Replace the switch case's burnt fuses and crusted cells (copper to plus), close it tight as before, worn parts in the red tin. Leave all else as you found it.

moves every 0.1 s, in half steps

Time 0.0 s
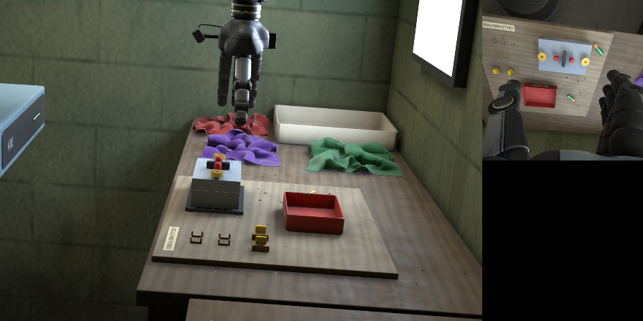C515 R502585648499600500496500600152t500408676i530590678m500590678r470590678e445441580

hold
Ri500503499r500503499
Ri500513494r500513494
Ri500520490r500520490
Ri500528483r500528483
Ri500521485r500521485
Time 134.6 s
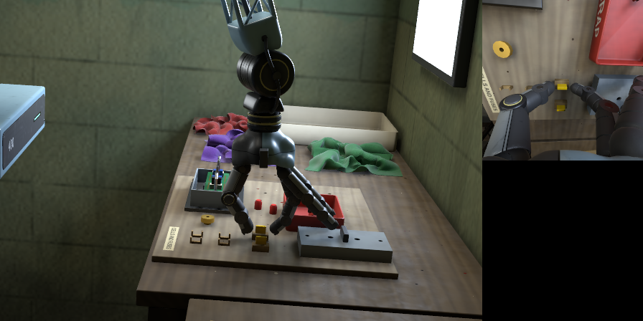C515 R515628595505600500600495497029t500473676i530624657m500525678r470624657e463454580

R498506499
hold
hold
hold
Rt500502500m500499500
Rt500506500m500495500
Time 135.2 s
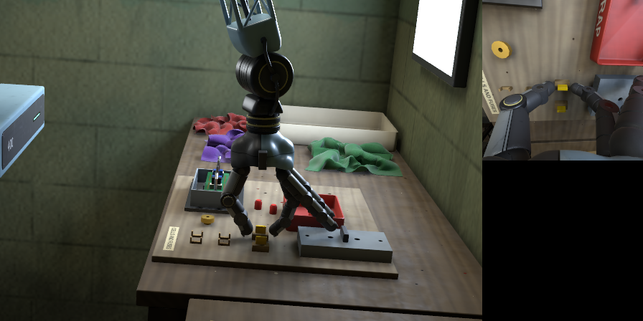C515 R514629595505600500600495497028t500474676i530624657m500525678r470624657e464454581

Rt500509500m500492500
Rt500506500m500489500
Rt500502499m500499499
Rt500503497i500498502m500496497r500498502
Ri500496504r500496504
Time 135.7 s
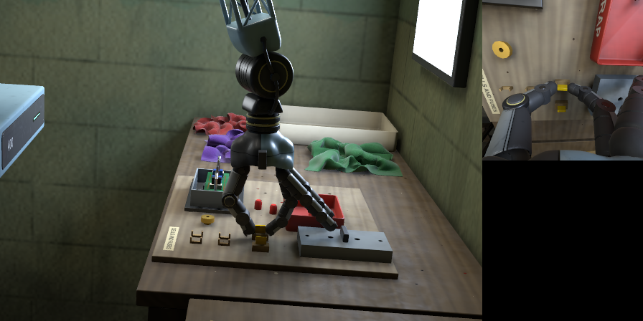C515 R514629595505600500600495497017t500478675i530624658m500518677r470624658e463454581

R503496499t500507498i500495505m500493498r500495504
R501492498i500495504m500494499r500495504
R500488500t500507499i500496503m500493499r500495504
R500484500t500507499i500497503m500491498r500493505
R500478500t500507498i500499501m500489496r500493505
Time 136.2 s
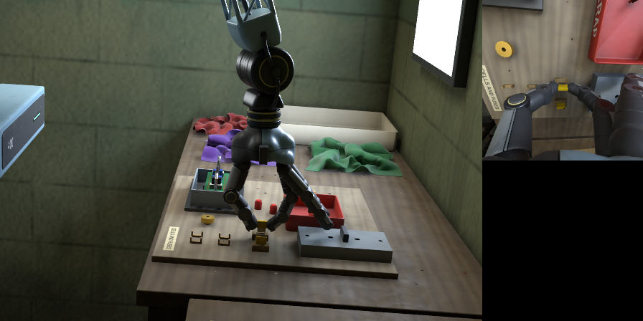C515 R515626595505600500600495497015t500481676i530615666m500518678r470614665e462453580

R500472500t500507498i500499501m500488496r500493505
R498456506t500508497i500497502m500486495r500492505
R495442515
R486430539t500510497i500497502m500484494r500494504
R478430566i500494504r500493504
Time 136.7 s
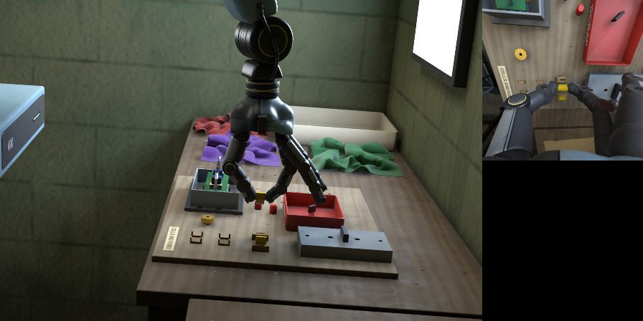C515 R513612600506600500600494497014t500481676i530611668m500518678r470605672e452446579

R472444590
R468462599t500510496i500495503
R466480605i500496502r500497501
R466490607i500497502r500497501
R465496609i500496502r500496501
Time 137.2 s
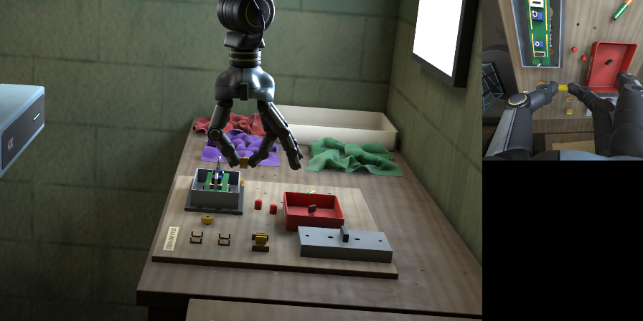C515 R504605627506600500600494497014t500481676i530604672m500518678r470598675e441442591

R465498609e490508545
R464500606
R466500607i500497501r500499501
R467508603
R468520593i500497501
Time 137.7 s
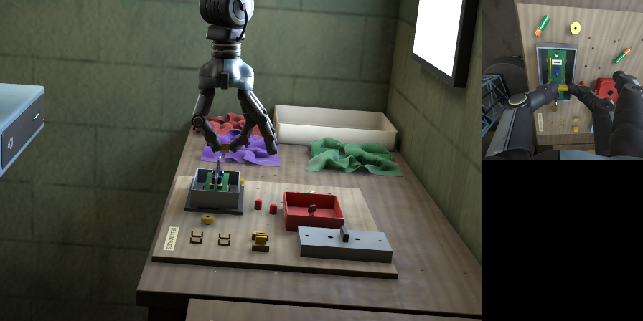C515 R495606654505600499600494497014t500481676i530599675m500518678r470595676e438445604

R480540561i500496501
R492550529502500501500
R500540506
R500522500
R498508499
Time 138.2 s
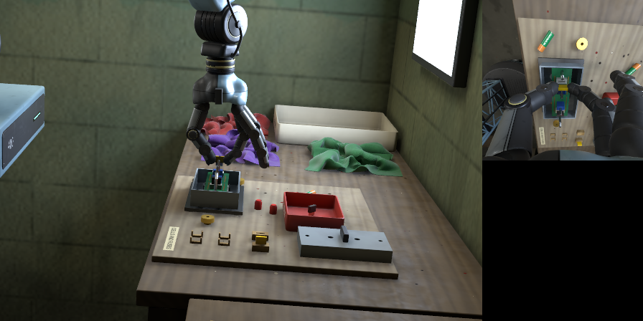C515 R493615660505600500600495497014t500481676i530595676m500518678r470595676e442451613

hold
hold
hold
hold
R501506498500502500500
R498512499
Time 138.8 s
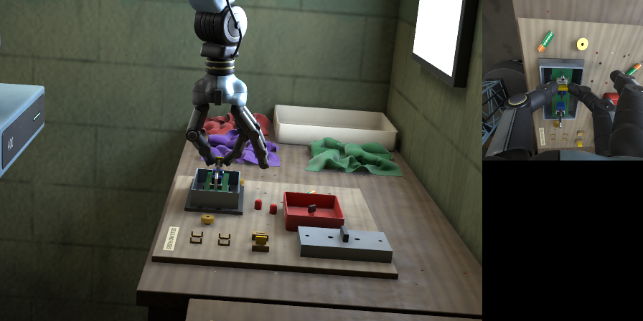C515 R494615660505600500600495496014t500481676i530595676m500518678r470595676e442451613

R498512499
R500510500
R500506500
R500506500
R500504500
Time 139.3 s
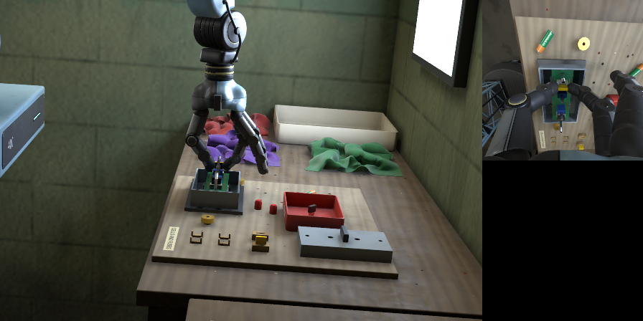C515 R493618660505600500600495496014t500481676i530595676m500518678r470595676e443453614

R501504498
hold
hold
hold
R500504500
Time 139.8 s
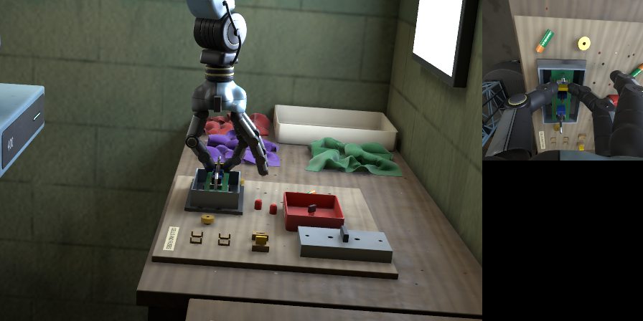C515 R493618660505600500600495496014t500481676i530595676m500518678r470595676e443453614

R500506500
R500508500
R500506500
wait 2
Rt500505498m500492497
Rt500501500m500499500
Rt500499500m500501500
hold
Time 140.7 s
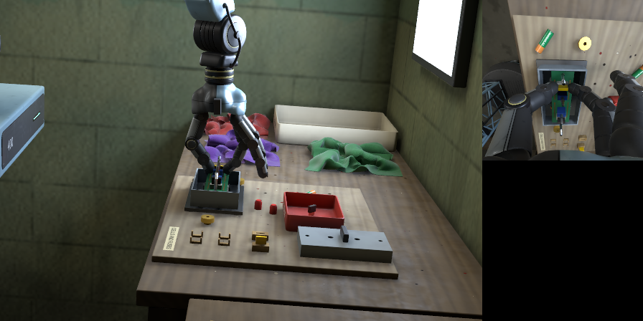C515 R493620660505600500600495496016t500480676i530595676m500519678r470595676e444454615

Rt500499500m500501500
Rt500498500i500502499r500502499
Rt500494500i500504498m500505500r500504498
Rt500492500i500516492m500505500r500516491
Rt500494500i500520489r500517490
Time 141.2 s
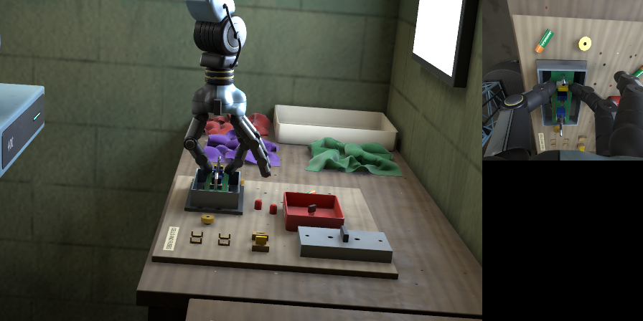C515 R493620660505600500600495496027t500474676i530605671m500524678r470604672e444454615

Rt500498500i500516490r500516490
R498498499i500514490r500514490
R498494499i500510492r500511492
R500488500i500507494r500508493
R500480500r500505496
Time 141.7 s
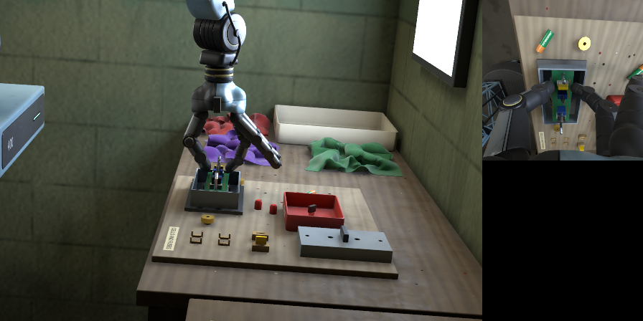C515 R493618660505600500600495496029t500473676i530621660m500525678r470622659e443453615

R499470496i500504496
R499458491i500503497
R499454472
R499458444
R499472421i500503497
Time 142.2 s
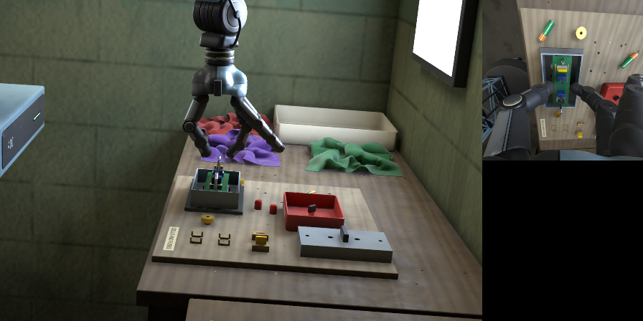C515 R493608652506600500600494496029t500473676i530619662m500525678r470625657e439447607

R500490413i500503497
R498510423i500503497
R500524442498498499500i500503497
R500526466i500503497
R499520485i500504496
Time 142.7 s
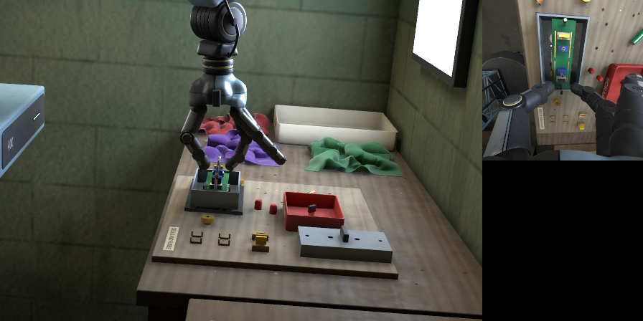C515 R493612637506600500600494497029t500473676i530616665m500525678r470625657e440444600

R499510496
Ri500506495
hold
hold
R500500500i500505496
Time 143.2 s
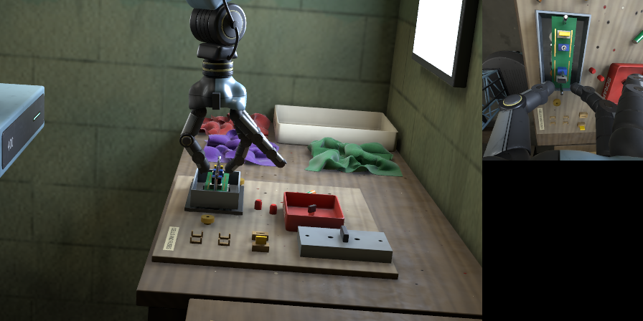C515 R493612637506600500600494497029t500473676i530618663m500525678r470625657e440444600

Ri500505496
Ri500505496
Ri500504496
Ri500503497
R500512500
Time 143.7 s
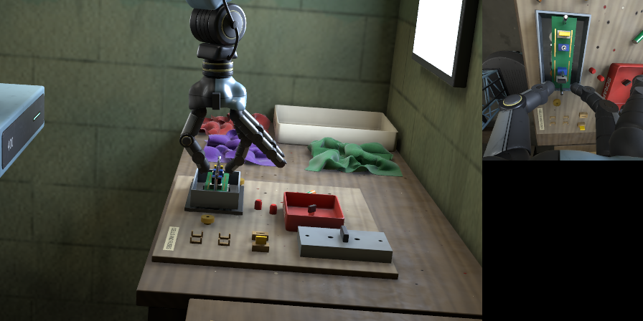C515 R493613637506600500600494497029t500473676i530624658m500525678r470625657e440445600

R500532500
R500540500
R500528500
R500510500502502501500
hold
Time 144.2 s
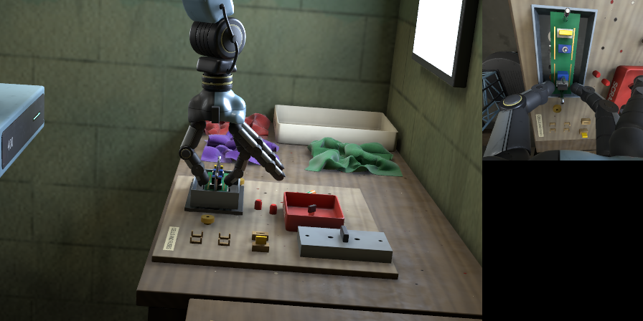C515 R493619637505600500600495496029t500473676i530624657m500525678r470625657e444448603

R500500500500500500500
R500500500
hold
Rt500504500m500496500
Rt500507500m500493500
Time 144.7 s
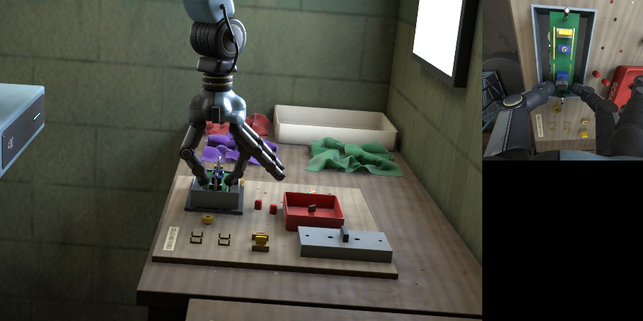C515 R493619637505600500600495497026t500474676i530624657m500523678r470625657e444448603

Rt500510500m500490500
Rt500502499m500497499
Rt500505498i500497503m500493497r500498502
Rt500508497i500493506m500487495r500494505
Rt500510496m500484494r500491508
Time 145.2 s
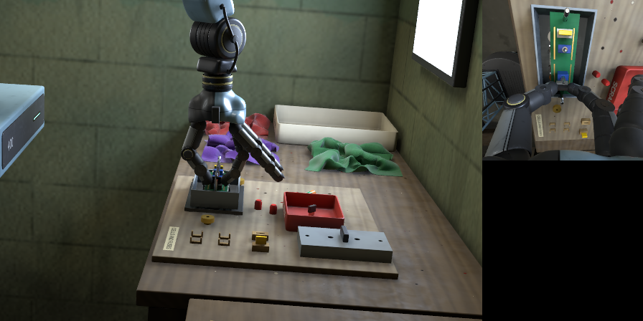C515 R493619637505600500600495497014t500480675i530620661m500517677r470621660e444448603

Ri500492506r500492507
R500498500t500510497i500492506r500492506
R500494500i500492506r500492506
R500490500i500492505
R500486500i500492505r500498501
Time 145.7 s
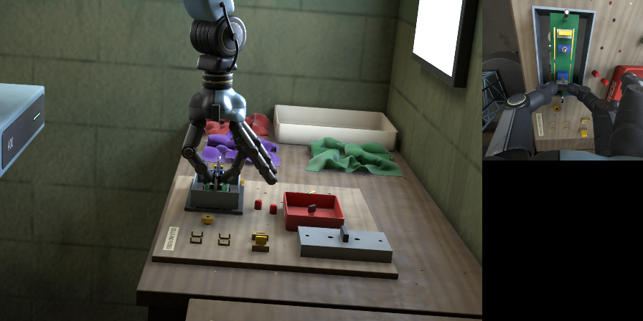C515 R493618637505600500600495497014t500480675i530608669m500517677r470609670e444448603

R500480500i500492505
R501476498i500492505
R505468498500492500500r500497502
R517456495500480500500r500495503
R544452490500466500500
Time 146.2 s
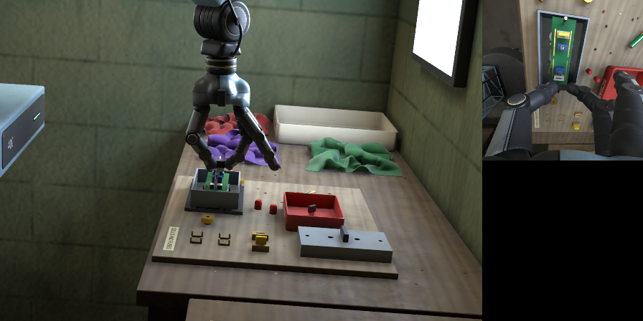C515 R495609637506600500600494506014t500480676i530600675m500517677r470604672e441444598

R576466485500454500500
R602484482500448500500
R611494481500446500500r500498501
R610500478501444498500
R608504478501444498500
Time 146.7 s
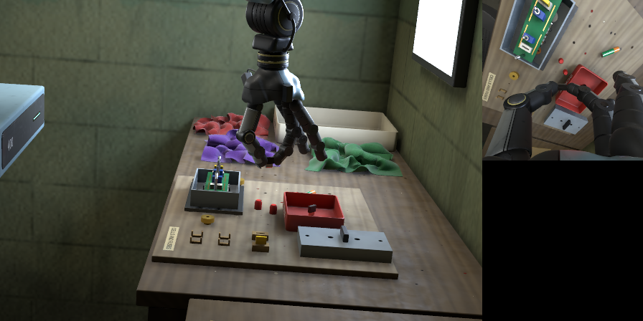C515 R521606632505600503585494552014t500480676i530599675m500517677r470602674e454448586

R607514479501446498500
R607524481501446498500m500486495r500498501
R588536485501450498500
R559544490501460498500
R530540494501472496500
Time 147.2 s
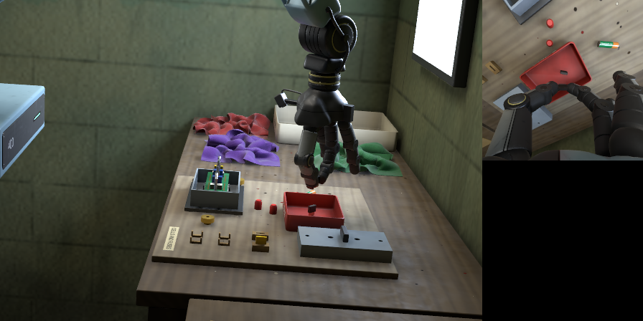C515 R543614628503600505556494582014t500480675i530599675m500517678r470600674e473462577

R511528500501484498500
R503514499501494498500
hold
hold
hold
